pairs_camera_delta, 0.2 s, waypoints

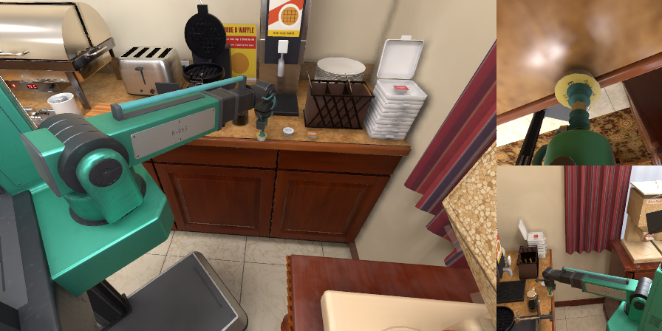R 58 -126 1002, 0 73 68, 96 20 -22, 0. Camera 1474, 0 -73 -68

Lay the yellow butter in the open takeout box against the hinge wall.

position x=+0 y=-7 z=-7
